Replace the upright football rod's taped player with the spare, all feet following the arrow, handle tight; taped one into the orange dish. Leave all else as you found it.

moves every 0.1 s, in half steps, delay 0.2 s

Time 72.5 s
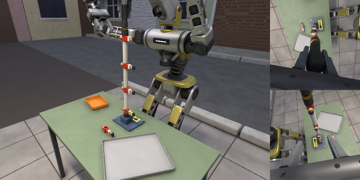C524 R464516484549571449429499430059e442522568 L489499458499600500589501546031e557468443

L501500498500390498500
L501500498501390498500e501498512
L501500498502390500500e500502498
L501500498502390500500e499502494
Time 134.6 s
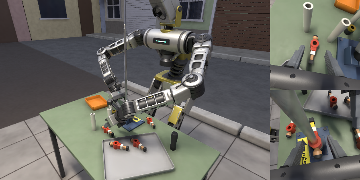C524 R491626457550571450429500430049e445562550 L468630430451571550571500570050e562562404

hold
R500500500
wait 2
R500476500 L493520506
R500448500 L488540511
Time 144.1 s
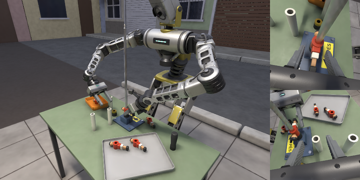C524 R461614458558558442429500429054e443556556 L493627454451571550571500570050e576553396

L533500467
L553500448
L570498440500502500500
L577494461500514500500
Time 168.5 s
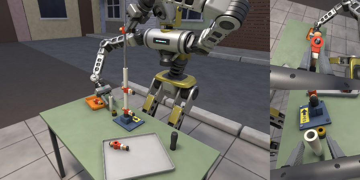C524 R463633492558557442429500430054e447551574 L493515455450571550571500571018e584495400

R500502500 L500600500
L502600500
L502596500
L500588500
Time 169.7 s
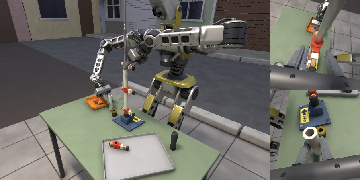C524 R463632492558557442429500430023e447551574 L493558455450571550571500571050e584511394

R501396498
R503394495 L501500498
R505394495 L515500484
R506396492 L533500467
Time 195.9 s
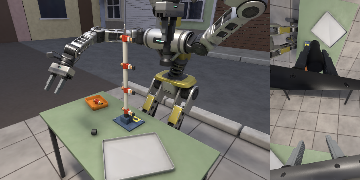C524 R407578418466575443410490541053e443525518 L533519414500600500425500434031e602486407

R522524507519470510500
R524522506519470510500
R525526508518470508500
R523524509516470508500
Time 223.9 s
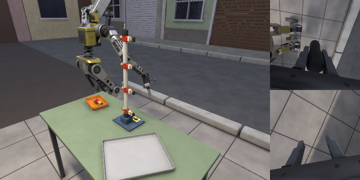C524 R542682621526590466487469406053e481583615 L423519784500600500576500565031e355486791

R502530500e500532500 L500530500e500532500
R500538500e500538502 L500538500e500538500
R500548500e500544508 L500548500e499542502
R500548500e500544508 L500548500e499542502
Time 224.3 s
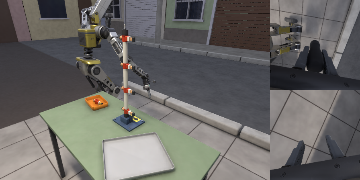C524 R542687621526590466487469406053e481588615 L423524784500600500576500565031e355491791

R500540500e500540502 L500540500e500538500
R500536500e502538500 L500536500e500538500
R502538500e500538502 L500538500e500538500
R502536500e500538500 L500538500e500538500
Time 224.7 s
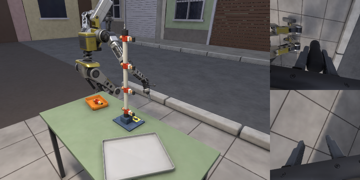C524 R542697621526590466487469406053e481597616 L423534784500600500576500565031e354500791

R500536502e501538498 L500536500e500538498
R500538500e501540498 L500538500e500540498
R500542500e500542500 L500542500e500542500
R500540500e500540500 L500540500e500540500
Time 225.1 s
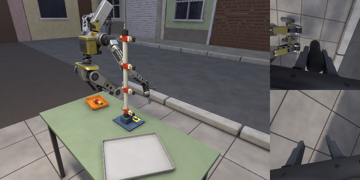C524 R542705621526590466487469406053e481606616 L423542784500600500576500565031e355509791

R500540500e500540502 L500540500e500540500
R500538500e500540500 L500538500e500538500
R500538500e500538498 L500536500e500538500
R500538500e500538500 L500538500e500538500
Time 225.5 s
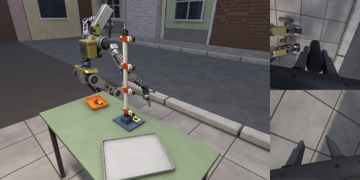C524 R542714621526590466487469406053e481615616 L423552784500600500576500565031e355518791

R500538500e500538500 L500538500e500538500
R500538500e500538500 L500538500e500538500
R500538500e500538500 L500538500e500538500
R500538500e500538500 L500538500e500538500
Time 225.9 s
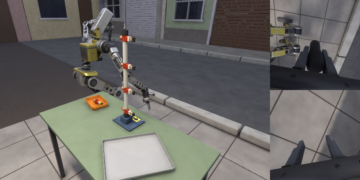C524 R542723621526590466487469406053e481624616 L423560784500600500576500565031e355526791

R500536500e501538498 L500536500e500538500
R500538500e500538500 L500538500e500540500
R500540500e500540500 L500538498e500538500
R500540500e500540500 L500540500e500540498
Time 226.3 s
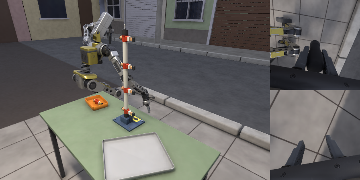C524 R542731621526590466487469406053e481632616 L423569784500600500576500565031e355535791

R500536500e501538496 L500536500e500538498
R500528500e500534490 L500528500e501536498
R500518500e500524492 L500518500e501526498
R500508500e501510498 L500508500
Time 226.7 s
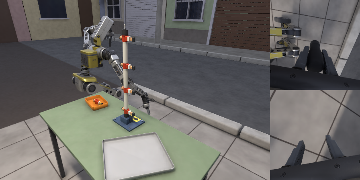C524 R542740621526590466487469406053e481641616 L423577784500600500576500565031e355543791

R500502500
hold
hold
hold
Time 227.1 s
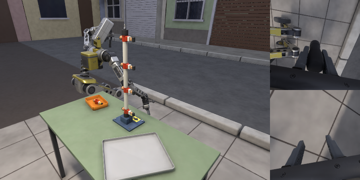C524 R542742621526590466487469406053e481643614 L423579783500600500576500565031e355547791

hold
R500508500e500508502 L500508500e500508500
R500522500e500522502 L500522500e500522500
R500538500e500536502 L500536500e500536500
R500548500e499546506 L500546500e498544500
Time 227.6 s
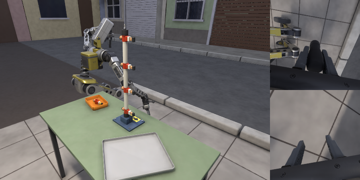C524 R542743621526590466487469406053e481644615 L423581783500600500576500565031e355547791

R500550500e500548508 L500550500e499544502
R500544500e501542504 L500544500e500542500
R500540498e500540500 L500540500e500540500
R500534500e501536496 L500534500e501538498
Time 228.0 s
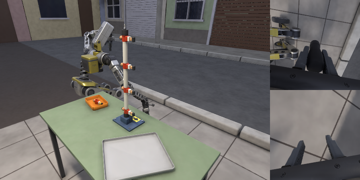C524 R542754621526590466487469406053e481653616 L423591784500600500576500565031e355556791

R500522500e502528489 L500522500e503530497
hold
hold
hold
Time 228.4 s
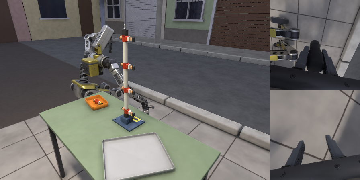C524 R542760621526590466487469406053e481661615 L423597784500600500576500565031e355564791

hold
hold
hold
Re490508502
hold
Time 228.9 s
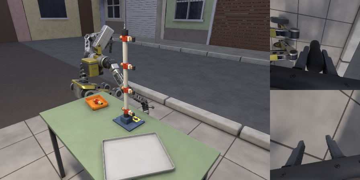C524 R542760621526590466487469406053e481661614 L423597784500600500576500565031e355564791

hold
hold
hold
Re493508504
Re485514506
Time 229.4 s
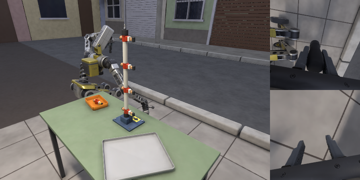C524 R542760621526590466487469406053e480662615 L423597784500600500576500565031e355564791

Re481516507
hold
hold
hold
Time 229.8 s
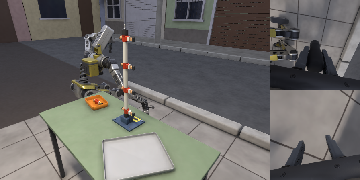C524 R542760621526591467487469406053e477664616 L423597784500600500576500565031e355564791

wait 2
Re511490495
Re519484493
R486506503500502500500
R467516510505506503500
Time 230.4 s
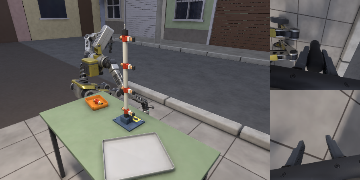C524 R542760621526590466487469406053e478664615 L423597784500600500576500565031e355564791

R445530520510510506500
R428538526514514505500
R416544527514516507500
R414544529515516509500
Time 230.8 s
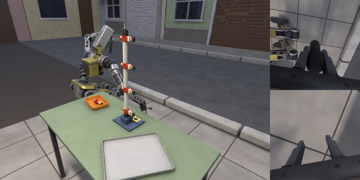C524 R533764624522593469483473405053e476664614 L423597784500600500576500565031e355564791

R415544531516516508500
R414544529516516506500
R414544529514516507500
R414544529515516509500
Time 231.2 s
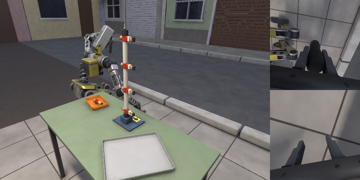C524 R514774631514597478472483406053e468668614 L423597784500600500576500565031e355564791

R414544529516516508500
R414544529516514506500
R415544531514514507500
R416542529514514507500
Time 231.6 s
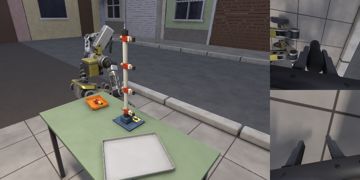C524 R498783636507599487463491408053e459672615 L423597784500600500576500565031e355564791

R431534523512514505500
R450524516509510504500
R474514511507504502500
R491506504
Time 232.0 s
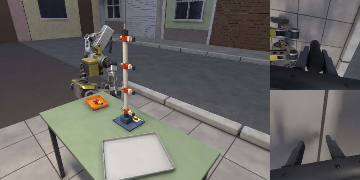C524 R479792643501600498452499412053e452675619 L423597784500600500576500565031e355564791

R499500502
hold
hold
hold
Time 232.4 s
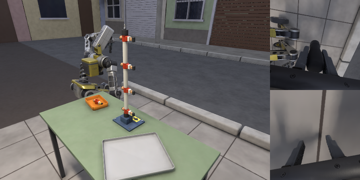C524 R476793644500600500451500413053e450676620 L423597784500600500576500565031e355564791

B500500498
B500500487
B500500470
L502500500 B500500453
R500500498 B500500443
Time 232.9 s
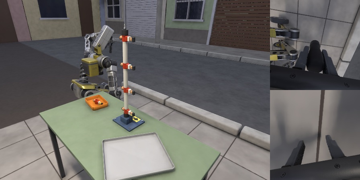C524 R476793643500600500450500413053e449676619 L425597783500600500577500564031e356564791

R500500498500502500500 L502500500 B500500441
B500500446
B500500459
R500500502 B500500476
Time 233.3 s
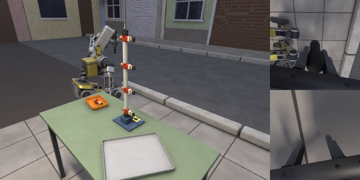C524 R468793630500600500436500423053e438675611 L441597777500600500586500551031e375564796

L498500500 B498500493
R502500501500498500500 B494500504
B487500510
R500500500 B479500514
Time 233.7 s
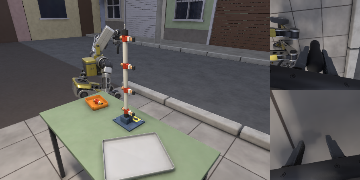C524 R463793624500600500430500429053e432676608 L448597773500600500590500544031e384564798

L498498500 B471499518
B464499521
B458499525
L498500500 B452499529
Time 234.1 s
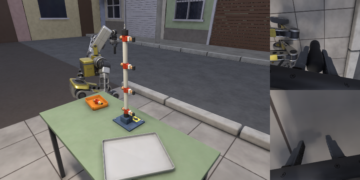C524 R459793623500600500434500425053e428676605 L437597771500600500588500547031e372564793

B447499532
B442498535
B438498538
R500500502 B435497540
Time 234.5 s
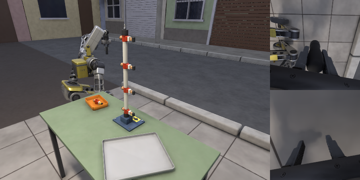C524 R446793618500600500440500420053e417676597 L411597763500600500584500555031e344564780

B433497541
B431497542
B430498543
B430498543
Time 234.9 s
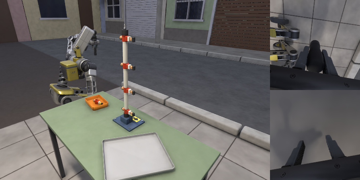C524 R429793609500600500451500413053e403676585 L377597749500600500576500565031e309564757

B431497542
B433497541
B435497540
B438498538
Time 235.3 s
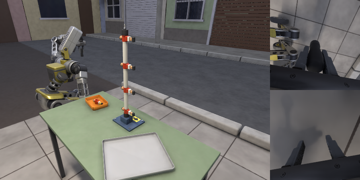C524 R413793597500600500462500407053e389676570 L342597729500600500567500574031e274564728

B441498536
B446498533
B451499530
B457499526
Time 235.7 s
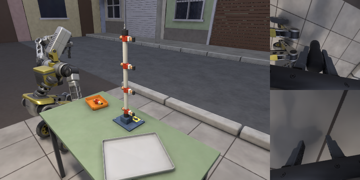C524 R399793585500600500474500404053e379676555 L314597708500600500558500581031e246564698

B463499522
B470499518
R501500498 L502500501 B477500514
B485500510
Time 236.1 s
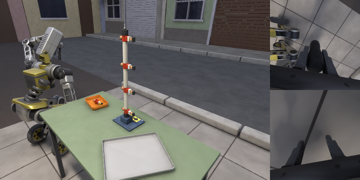C524 R391793575500600500482500402053e374676544 L296597690500600500551500586031e229564676

B492500505
B498500499
B500500489
B501500477
